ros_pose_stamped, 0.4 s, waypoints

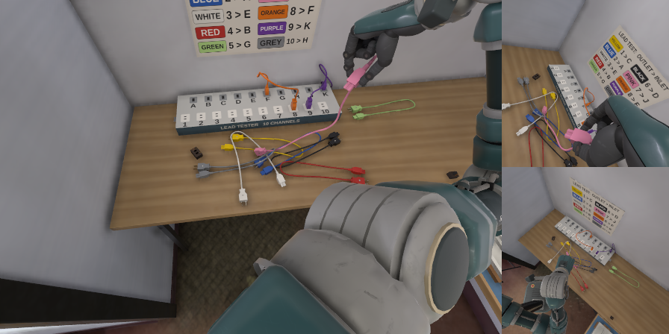R 235 -481 407, 0 -2 -100, 100 -6 0, 7, tips 17 30 124, 16 59 125, 7 45 63, -10 43 56, -22 42 51. Base. Head -45 57. Camera 99 -55 692, 38 -38 -84, -71 -71 0
pose: {position: {x: 0.2352, y: -0.4809, z: 0.4073}, orientation: {x: 0.727, y: 0.686, z: -0.005, w: 0.007}}
gripper: {position: 0.0074}
thumb: {thumb_x: 0.0174, thumb_y: 0.0299, thumb_z: 0.1239}
index: {index_x: 0.0160, index_y: 0.0590, index_z: 0.1253}
middle: {middle_x: 0.0066, middle_y: 0.0454, middle_z: 0.0628}
ring: {ring_x: -0.0104, ring_y: 0.0433, ring_z: 0.0555}
little: {little_x: -0.0220, little_y: 0.0417, little_z: 0.0509}
base: {forward: 0.0000, left: 0.0000, turn_left: 0.000}
head: {pan: -0.783, tilt: 1.001}

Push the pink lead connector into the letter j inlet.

pose: {position: {x: 0.2348, y: -0.4810, z: 0.4073}, orientation: {x: 0.728, y: 0.686, z: -0.005, w: 0.007}}
gripper: {position: 0.0000}
thumb: {thumb_x: 0.0205, thumb_y: 0.0612, thumb_z: 0.1101}
index: {index_x: 0.0226, index_y: 0.0288, index_z: 0.1093}
middle: {middle_x: 0.0066, middle_y: 0.0454, middle_z: 0.0629}
ring: {ring_x: -0.0107, ring_y: 0.0437, ring_z: 0.0553}
little: {little_x: -0.0214, little_y: 0.0410, little_z: 0.0515}
base: {forward: 0.0002, left: -0.0002, turn_left: 0.000}
